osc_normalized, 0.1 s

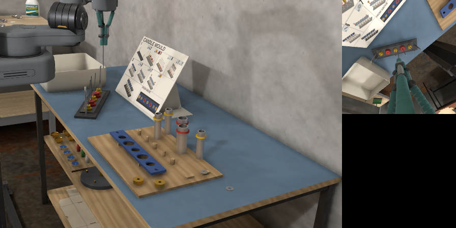R 458 285 288, -2 1 -100, -4 -100 -1, 2. Base. Camera -215 -1425 693, 48 80 -37, 87 -50 5

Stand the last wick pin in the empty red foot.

[0.003, 0.129, -0.066, 0.003, 0.005, -0.002, 1.00, 0.000, 0.000, 0.000]
